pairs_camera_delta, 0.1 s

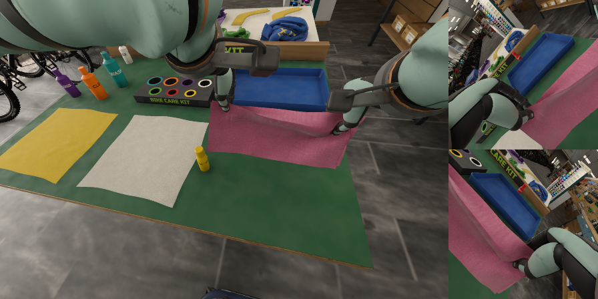R 193 -34 293, 9 61 79, 21 -78 58, 0, tips 14 37 102, 19 46 105, 6 44 104. L 2 -77 305, 9 61 79, -21 78 -58, 0, tips 15 -37 102, 18 -48 105, 4 -47 104. Base. Camera 359, -9 -61 -79

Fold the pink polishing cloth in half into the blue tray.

R: position x=-1 y=-1 z=-1 rotation rx=-0.1 ry=+0.1 rz=+0.0 thumb thumb_x=+3 thumb_y=+28 thumb_z=-18 index index_x=-3 index_y=-22 index_z=-12 middle middle_x=-1 middle_y=-10 middle_z=-5 | L: position x=+0 y=-1 z=-1 rotation rx=+0.1 ry=+0.0 rz=+0.0 thumb thumb_x=+3 thumb_y=-28 thumb_z=-17 index index_x=-2 index_y=+24 index_z=-12 middle middle_x=+0 middle_y=+9 middle_z=-5 | base forward=+0 left=+0 turn_left=+0.0
